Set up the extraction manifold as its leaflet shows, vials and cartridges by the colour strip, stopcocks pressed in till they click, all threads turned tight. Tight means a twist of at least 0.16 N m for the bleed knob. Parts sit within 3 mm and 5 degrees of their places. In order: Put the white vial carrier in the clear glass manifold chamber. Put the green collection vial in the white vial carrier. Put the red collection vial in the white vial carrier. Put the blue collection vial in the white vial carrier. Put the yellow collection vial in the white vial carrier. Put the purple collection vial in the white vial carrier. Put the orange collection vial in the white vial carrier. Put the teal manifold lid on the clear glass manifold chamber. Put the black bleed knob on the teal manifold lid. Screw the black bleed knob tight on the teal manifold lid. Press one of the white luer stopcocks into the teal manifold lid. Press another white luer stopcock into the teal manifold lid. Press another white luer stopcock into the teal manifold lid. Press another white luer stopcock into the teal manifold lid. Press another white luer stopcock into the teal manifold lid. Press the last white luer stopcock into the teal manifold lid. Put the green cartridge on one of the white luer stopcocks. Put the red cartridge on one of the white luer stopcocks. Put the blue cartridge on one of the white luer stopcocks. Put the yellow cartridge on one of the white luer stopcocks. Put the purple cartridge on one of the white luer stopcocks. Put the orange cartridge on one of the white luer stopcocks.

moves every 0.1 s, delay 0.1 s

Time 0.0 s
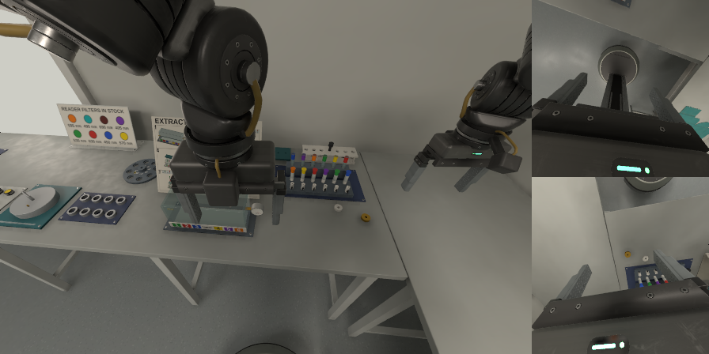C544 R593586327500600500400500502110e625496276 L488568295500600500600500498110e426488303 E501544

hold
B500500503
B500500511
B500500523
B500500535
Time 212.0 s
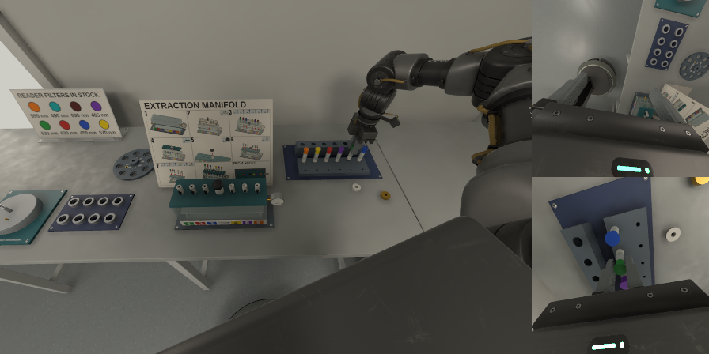C552 R582636387499600500501500400019e609544338 L368564280500600500504500600110e362493218 E479552

R495444497
R487445494e496469496
R473456489e490470499
R459469485e485474502
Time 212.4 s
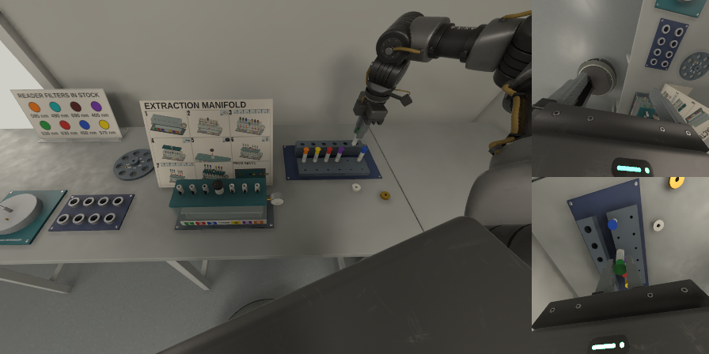C552 R579615386499600500501500400019e610533335 L368564280500600500504500600110e362493218 E479552

R450482481e480478505
R446489479e477481507
R446492478
R444492478
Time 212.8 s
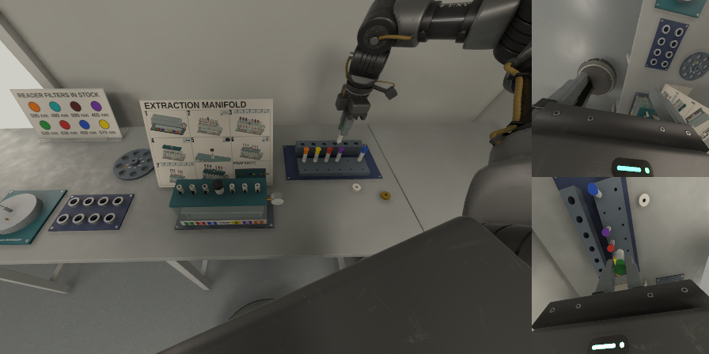C552 R559608378500600500501500400019e603523337 L368564280500600500504500600110e362493218 E479552

R445493478
R445492479
R445492479e461485508
R444492478e456480506
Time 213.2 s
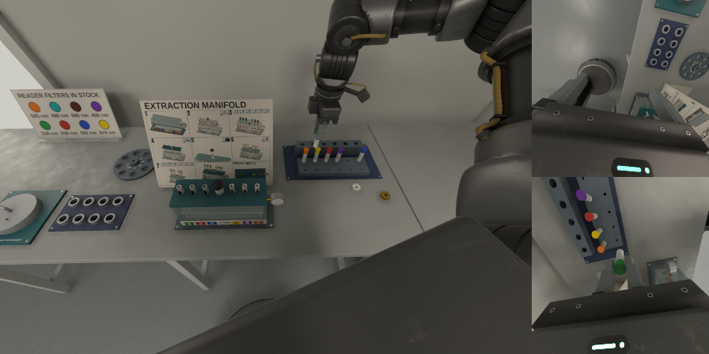C552 R538605370500600500501500400019e591520341 L368564280500600500504500600110e362493218 E479552

R445492478e454483505
R445491478e455487504
R445492478
R445492479
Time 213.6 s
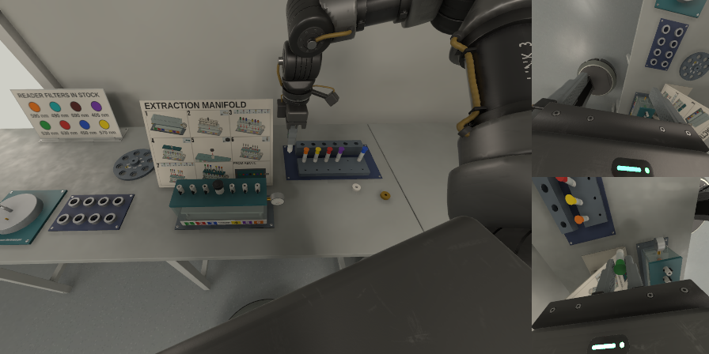C552 R516601362500600500501500400019e574513344 L368564280500600500504500600110e362493218 E479552

R445492479
R445492479
R445492479
R445492478e449494491
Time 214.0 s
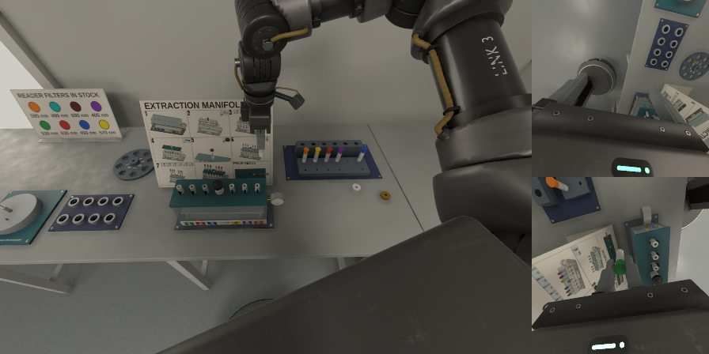C552 R494598353500600500501500400019e555511344 L368564280500600500504500600110e362493218 E479552

R445492478e448494487
R446492479e448495485
R446492479
R445492479
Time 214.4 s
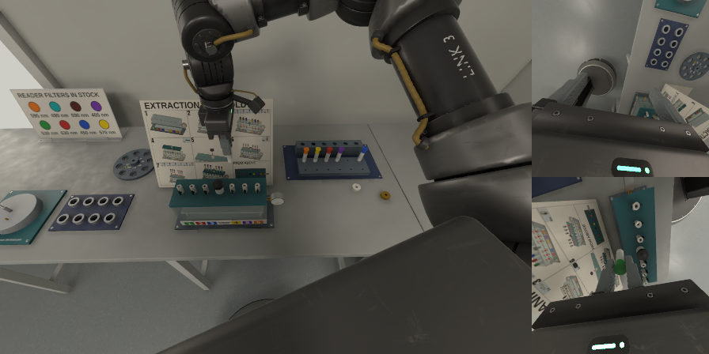C552 R472595345500600500501500400019e535509340 L368564280500600500504500600110e362493218 E479552

R445493478e448496473
R446494478e448494467
R447500479e450500467
R452509481
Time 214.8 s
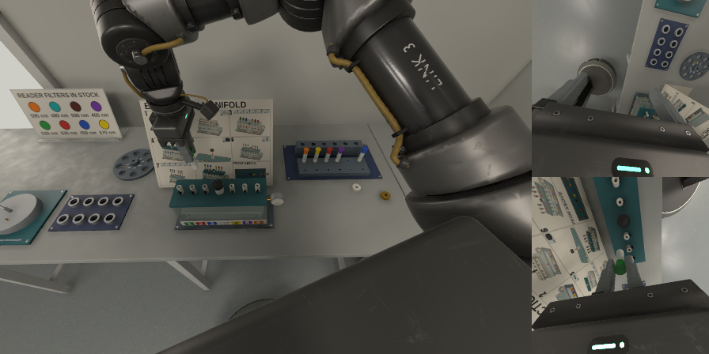C552 R451593337500600500501500400019e514508330 L368564280500600500504500600110e362493218 E479552

R468518488
R484522495
R496516499
hold
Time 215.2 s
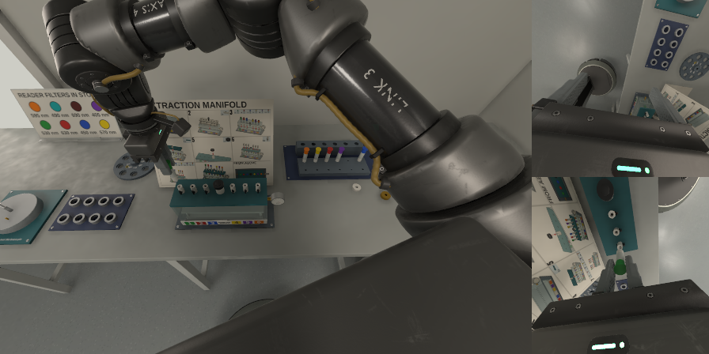C552 R439599332500600500501500400019e501513323 L368564280500600500504500600110e363493218 E479552

hold
hold
hold
hold
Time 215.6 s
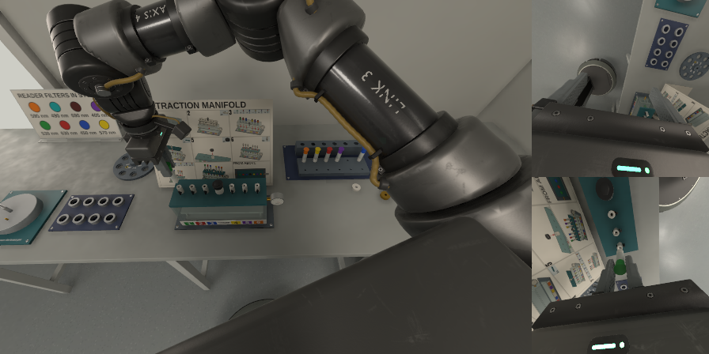C552 R439600332499600500501500400019e500514323 L368564280500600500504500600110e362493218 E479552

hold
hold
hold
R500503500
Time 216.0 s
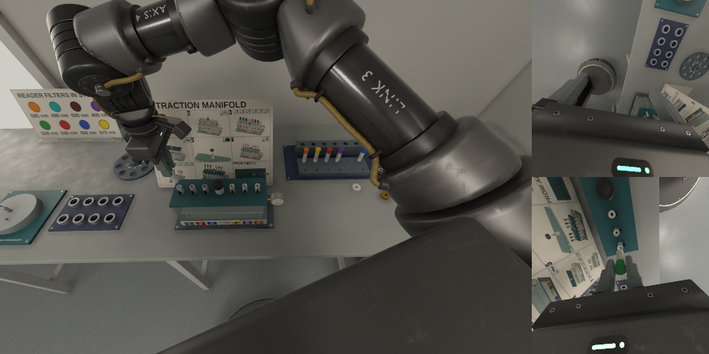C552 R439600332499600500501500400019e500514323 L368564280500600500504500600110e362493218 E479552

R499508501
R499511501
R500511501499500500500
R500510500
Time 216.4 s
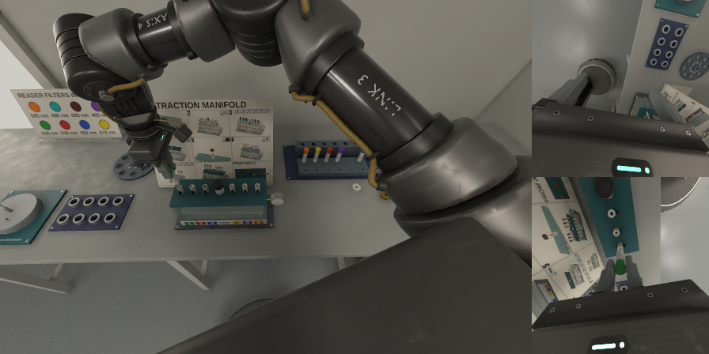C552 R439603333499600500501500400019e500516323 L368564280500600500504500600110e362493218 E479552

R501510500
R500508500
R500507500
R500505500
